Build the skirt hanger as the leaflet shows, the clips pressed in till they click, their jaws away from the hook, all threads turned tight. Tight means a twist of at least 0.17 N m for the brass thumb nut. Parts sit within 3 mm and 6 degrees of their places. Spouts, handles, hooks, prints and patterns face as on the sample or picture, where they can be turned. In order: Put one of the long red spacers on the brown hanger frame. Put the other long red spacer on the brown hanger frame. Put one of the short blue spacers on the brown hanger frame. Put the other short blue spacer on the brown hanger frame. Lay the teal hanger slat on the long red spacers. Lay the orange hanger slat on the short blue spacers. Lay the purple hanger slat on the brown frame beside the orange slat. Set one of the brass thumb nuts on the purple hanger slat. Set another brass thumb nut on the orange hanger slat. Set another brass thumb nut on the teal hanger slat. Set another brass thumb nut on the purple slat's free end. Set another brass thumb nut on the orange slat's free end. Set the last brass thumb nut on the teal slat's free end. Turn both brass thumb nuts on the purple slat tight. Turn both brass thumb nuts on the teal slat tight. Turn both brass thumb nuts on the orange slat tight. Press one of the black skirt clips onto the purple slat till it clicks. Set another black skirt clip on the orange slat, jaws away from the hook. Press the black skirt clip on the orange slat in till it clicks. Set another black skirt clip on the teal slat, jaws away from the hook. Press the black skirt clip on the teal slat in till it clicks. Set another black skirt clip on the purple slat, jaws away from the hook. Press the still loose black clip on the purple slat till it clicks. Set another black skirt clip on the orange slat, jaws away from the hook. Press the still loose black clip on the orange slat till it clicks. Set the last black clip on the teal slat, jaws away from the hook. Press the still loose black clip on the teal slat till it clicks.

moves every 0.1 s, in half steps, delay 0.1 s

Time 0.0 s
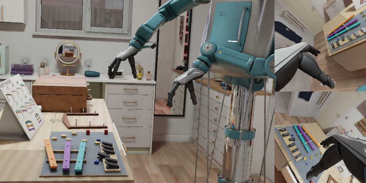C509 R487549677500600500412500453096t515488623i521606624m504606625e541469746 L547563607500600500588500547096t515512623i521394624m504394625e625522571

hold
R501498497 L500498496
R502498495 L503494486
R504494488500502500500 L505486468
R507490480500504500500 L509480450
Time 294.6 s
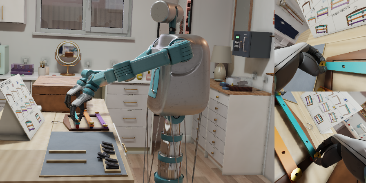C509 R408616816500600500414500449017t515531624i524563625m506562625e489566868 L427616738500600500568500574016t516470624i524440625m506438625e487545702

R499500498501598502500t501514496i499493498m500492497 L499500498501598497500
R499500498501598502500t502516495m500491497 L499500498501598497500e520470428
R499500498500600500500t502517495i499492498 L499500498500600500500
R499500498500600500500 L501502497500600500500e510460458
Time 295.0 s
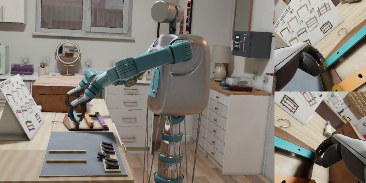C509 R408616816500600500401500516017t514530624i524562625m507562625e490573857 L427616738501600500599499513016t516470624i524440625m506439625e490540686

R499500498502598499500 L501502497501592497500
R497500499502598499500 L499502498501570497500
R499500498500590500500 L499500498500546500500
R499500498500570500500 L497500499501522502500
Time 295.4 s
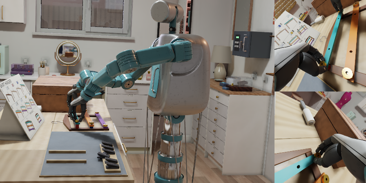C509 R408616816500600500435500576016t514530624i524561625m507562625e485573838 L427616738501600500588499452016t516470624i524440625m506438625e491532680

R499500498502546499500
R501500497502522499500t502513496i499495498m499493497
Rt502512496i499496498m499494497
hold
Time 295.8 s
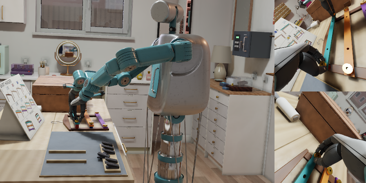C509 R408616815499600500466499594016t514531624i524562625m507562626e481568827 L427616738499600500583501444016t516470624i524440625m506438625e491530681

R500500500499500498500t502511497
hold
hold
R500500500500494500500t501509497m500495498 L500500500499494498500t499486496i499507498m500507497
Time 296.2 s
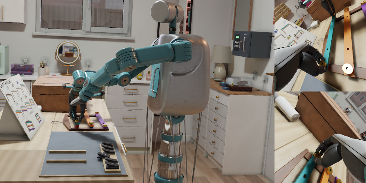C509 R408616815500600500468500595016t515531624i524563625m506562625e480568827 L427616738500600500583501444016t516470624i524440625m506438625e491530681

R500500500500484500500t500504499i500498499m500498499 L500500500499484498500t500494499i499503499m500503499
R500498500500462500500t500499500i500501500m500501500 L500500500500464500500t500501500i500499500m500499500
R500498500500440500500e524530564 L502500499500444500500t501501500
R500498500500416500500t499498500i500502500m500502500 L500498500501418502500t501501500i500498500m500498500e502536512
